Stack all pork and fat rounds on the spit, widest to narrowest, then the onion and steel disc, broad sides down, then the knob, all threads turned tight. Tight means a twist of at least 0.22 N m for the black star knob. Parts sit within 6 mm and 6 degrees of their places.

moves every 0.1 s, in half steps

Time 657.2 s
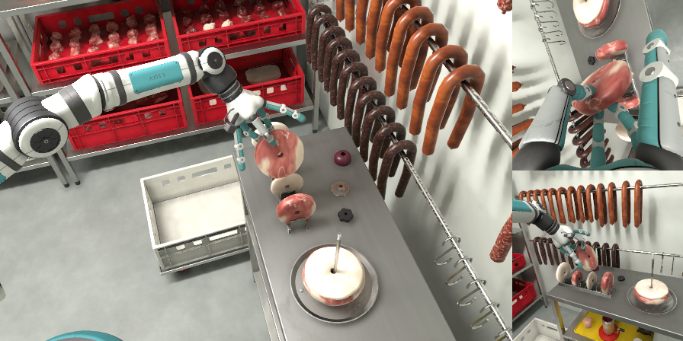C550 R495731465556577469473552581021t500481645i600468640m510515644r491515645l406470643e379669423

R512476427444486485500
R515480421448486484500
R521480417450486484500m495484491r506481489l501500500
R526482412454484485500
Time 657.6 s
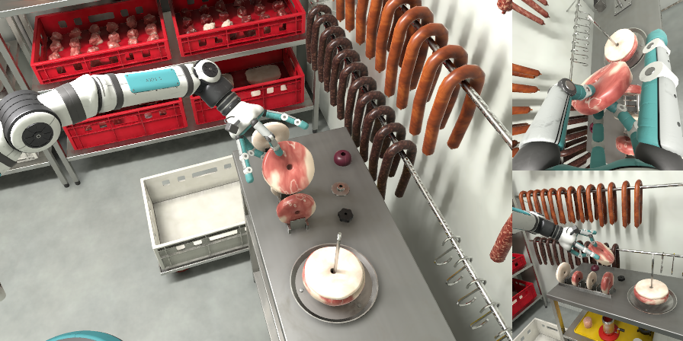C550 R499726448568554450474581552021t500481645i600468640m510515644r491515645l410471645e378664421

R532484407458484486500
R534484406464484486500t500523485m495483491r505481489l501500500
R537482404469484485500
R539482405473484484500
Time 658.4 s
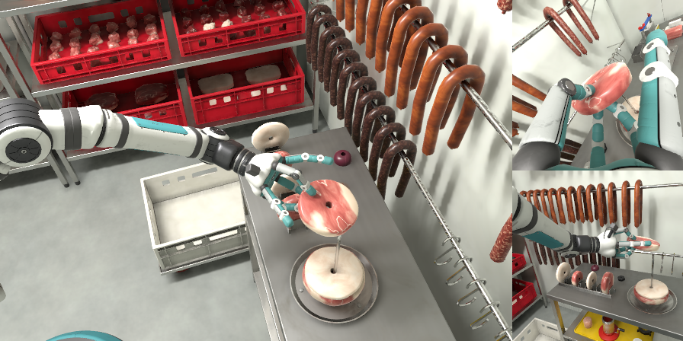C550 R517720409586517452486599509021t500480645i600468640m510515644r490515645l411471645e383655404

R526494445492492490500
R513498466495496495500
R504498487497498497500
Rt500524484m498483492r504480489
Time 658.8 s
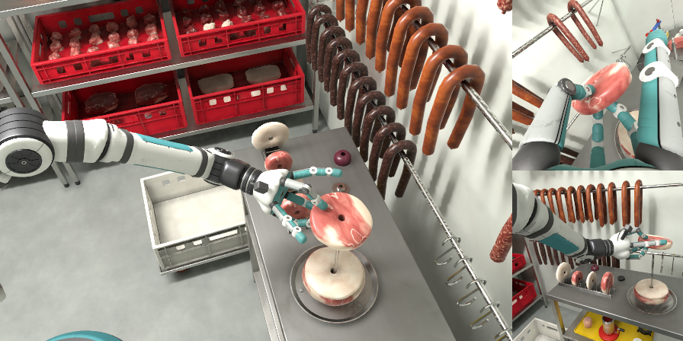C550 R521720401589511455490599505021t500480645i600468640m510515644r490514645l411471645e385656399

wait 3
Rt500525484m499483492r503480490
hold
R498494499499500498500
hold
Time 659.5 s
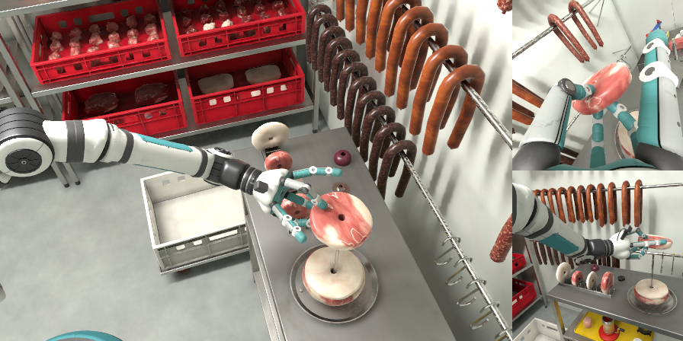C550 R521719401589511455490599504021t500480645i600468640m510515644r490514645l411471645e385656399

hold
R500508500t500525483m500483492r502480490
R504518499499500496500
R504524499
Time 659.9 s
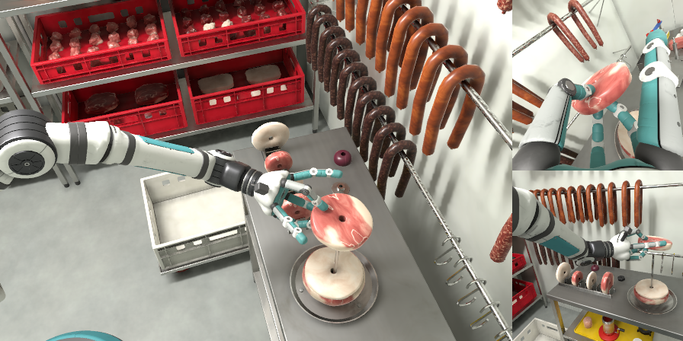C550 R522722401589510455491600504021t500480645i600468640m510515644r490514645l411471645e386658400

R502522499
R500520500m501483493r501480490
R498518499
R498516499
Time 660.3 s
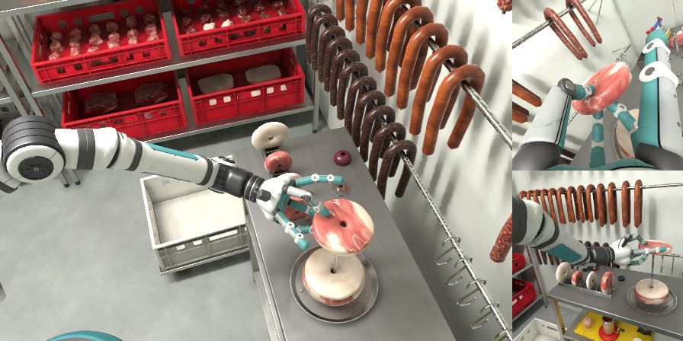C550 R522727401589509455492600504021t500480645i600468640m510515644r490514645l411471645e388662400

R498518499
R496524499
R496534499
R496550499501500502500
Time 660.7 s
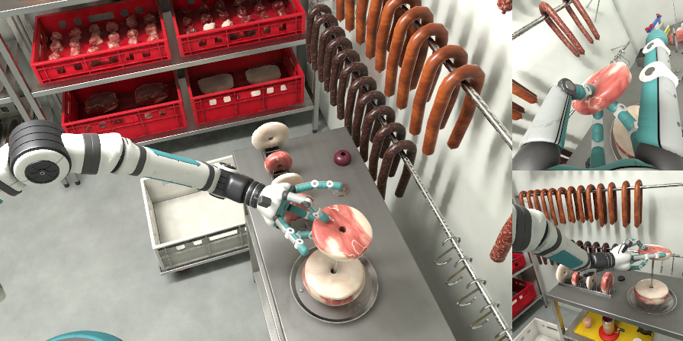C550 R522733401589509455492600504021t500480645i600468640m510515644r490514645l411471645e390666401

R496570499503500505500t500526482m502483492r500480490
R499586498506500510500t500525483m502483493
R501594498507500512500
R501588498505500512500
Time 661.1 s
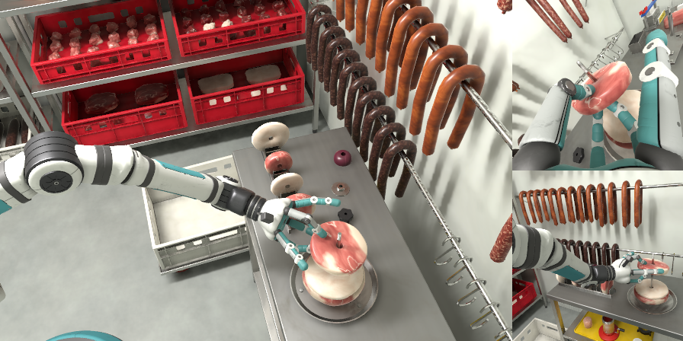C550 R522751401588517456485599508021t500480645i600468640m511515644r490514645l411471645e392675402

R499578496504500509500
R499558496503500505500
R501538496m503483493r499480490
R501518498502498501500
